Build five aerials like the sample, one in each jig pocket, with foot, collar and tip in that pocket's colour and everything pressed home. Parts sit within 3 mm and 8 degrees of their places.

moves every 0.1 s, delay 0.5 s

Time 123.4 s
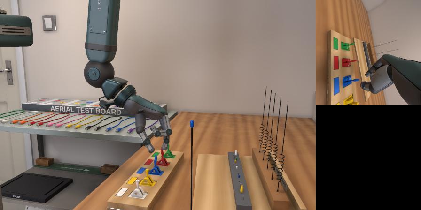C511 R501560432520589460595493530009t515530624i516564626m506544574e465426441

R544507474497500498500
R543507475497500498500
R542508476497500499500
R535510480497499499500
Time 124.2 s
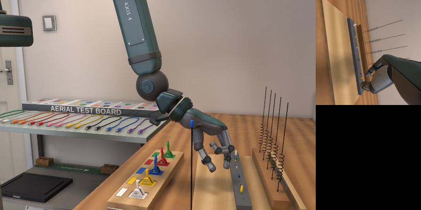C511 R538566410521585452595492529009t515530624i516564626m506544574e466441434

hold
hold
R500505501t500504500i500495500
R500509501
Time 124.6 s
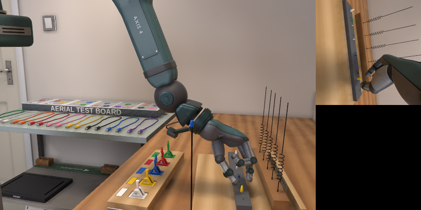C511 R545571406523584450595492530009t515530624i516564626m506544574e467449432

R500510501t500504500i500494500
R500507501t500504500i500494500
R500504500t500504500i501494500
R500502500t500504500i501494499
R500501500t500504500i501495499
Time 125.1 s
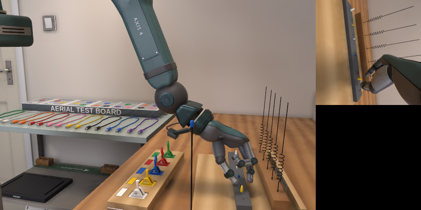C511 R545573407523584450595492530005t515533624i516561626m506544574e467451433

Rt500501499
Rt501505498i501494498m500500498
Rm500500497
Ri501494498m500500497
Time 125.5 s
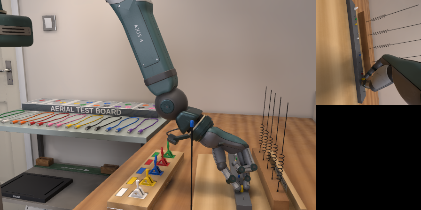C511 R545575407523583450595492530000t515536624i516555626m506544574e467453433

Rm500500497
Rt501505499m500500497
Rm500500497
R500498500
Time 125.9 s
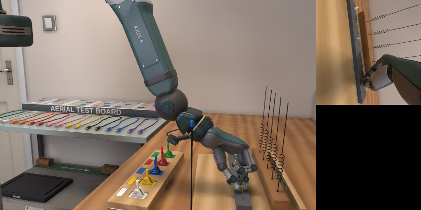C511 R545575407523583450595492530000t515537624i517553626m506544573e467453433

R500496500
R500493500t501506498m500500498
R499492500
R500491500t501505499i500496499
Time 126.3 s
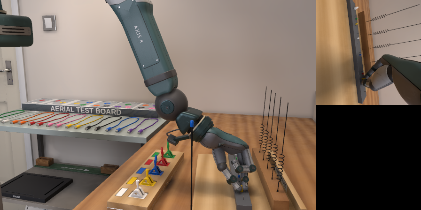C511 R545575407523583450595492530000t515537624i517553626m506544568e467453433

R500491500t501504499i500497499m500500501
R500495500t502504499
hold
hold
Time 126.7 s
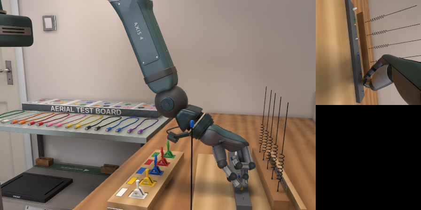C511 R545572407523583450595492530000t515537624i517552625m506544566e467451433

R489497503
R476495506
R464493509
R455492510
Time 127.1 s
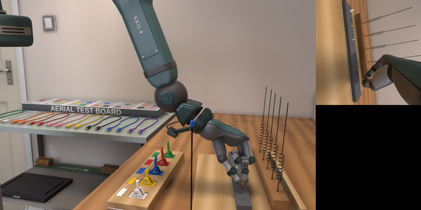C511 R545570407523584450595492530000t515537624i516553626m506544567e467448433

R450492511
R449492512500501501500
R449491512i501496499
R449491511t501505498i501495498
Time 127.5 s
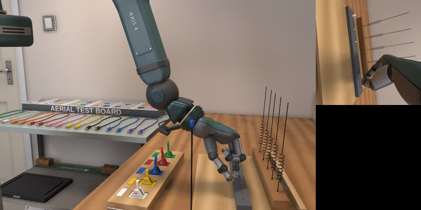C511 R536568409523583450595491530000t515537624i516553626m506544567e466442433

R450492511500501500500
R453495510t501506498m500500499
R466504507
R481513503
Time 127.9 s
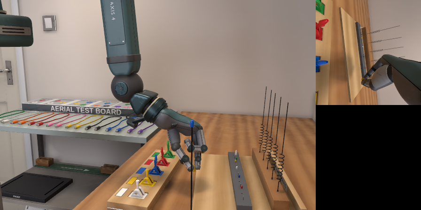C511 R514564415523584450595492529000t515537624i516553626m506544567e465433433

R492511501t501505499
Rt501504499i500496499m500500501
hold
hold
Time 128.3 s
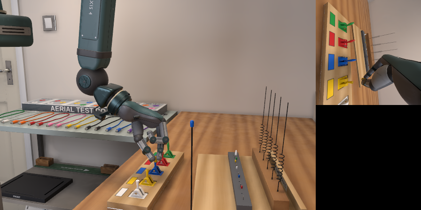C511 R495562419522583450596491528000t515537624i517553625m506544567e464431432

R501503500499499500500
R501506500499499501500
R501504500499499501500
hold
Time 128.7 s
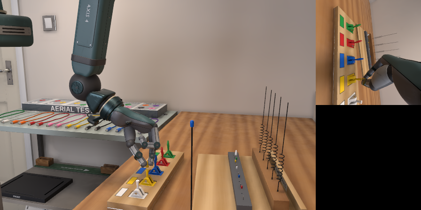C511 R493565420522583449596492528000t515537624i516553626m506544567e465434432

R500500500
hold
Rt501503499i501497499
Rt500501500i500499500
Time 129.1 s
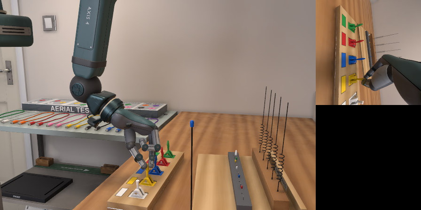C511 R493567420522583449595493529000t515537624i516553626m506544567e465435432

Rt500499500i500501500
Rt500497500i499503500
Rt500495500i499505500
Rt500492500i499511499m500500502
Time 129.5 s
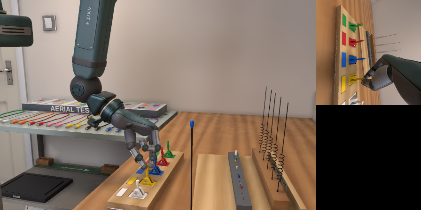C511 R493567419522583449595493530000t515537624i517553626m506544567e465435432

Rt500496500i499508500m500499504
hold
Rm500499503
Rm500500502
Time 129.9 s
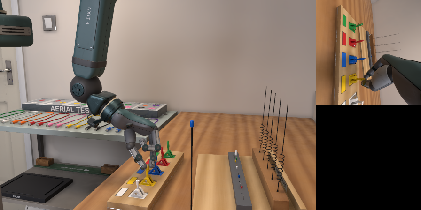C511 R493567419522583449595493530001t515534624i516556626m506544567e465435432

R500499500m500500502
R500492500m500501502
R502485501
R510486508500498500500
R520491515500495500500
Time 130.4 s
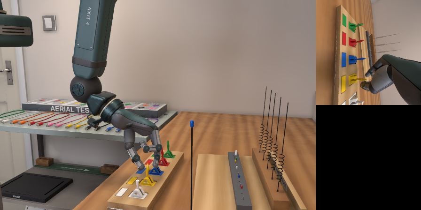C511 R493567419522583449595493530008t515530624i515564626m506543572e465435432

R531497522500493500500
R538502527500492500500
R541505530501492500500
R541505531501492500500
